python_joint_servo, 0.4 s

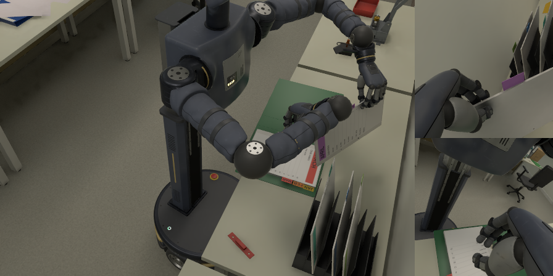R joints 89 22 -90 98 -49 86 104, 356 -12 1062, -13 -6 -99, -88 47 9, 16, tips 15 31 124, 21 62 125, 4 63 125, -13 63 121, -27 65 109. L joints 73 74 -70 120 84 -47 13, 503 223 1083, 9 -20 -98, -80 56 -19, 0, tips 18 -46 122, 24 -59 125, 4 -57 124, -12 -55 120, -27 -55 109. Torso joints 749. Base. Camera 650 -904 1990, -39 56 -73, 82 58 0
right.servo_j([1.552, 0.391, -1.563, 1.706, -0.847, 1.503, 1.813])
right.gripper.move(0.016)
right.move_thumb(0.015, 0.031, 0.124)
right.move_index(0.021, 0.062, 0.125)
right.move_middle(0.004, 0.063, 0.125)
right.move_ring(-0.013, 0.063, 0.121)
right.move_little(-0.027, 0.065, 0.109)
left.servo_j([1.267, 1.286, -1.216, 2.092, 1.467, -0.827, 0.224])
left.gripper.move(0.000)
left.move_thumb(0.018, -0.046, 0.122)
left.move_index(0.024, -0.059, 0.125)
left.move_middle(0.004, -0.057, 0.124)
left.move_ring(-0.012, -0.055, 0.120)
left.move_little(-0.027, -0.055, 0.109)
torso.move(0.749)
base.move(0.000, 0.000, 0.000)

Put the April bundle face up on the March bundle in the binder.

right.servo_j([1.596, 0.147, -1.545, 1.475, -0.751, 1.452, 2.029])
right.move_little(-0.028, 0.066, 0.109)
left.servo_j([1.132, 1.303, -1.204, 2.123, 1.907, -0.770, -0.185])
left.move_thumb(0.016, -0.072, 0.107)
left.move_index(0.020, -0.038, 0.115)
left.move_middle(0.005, -0.049, 0.120)
left.move_ring(-0.011, -0.052, 0.118)
left.move_little(-0.026, -0.054, 0.109)
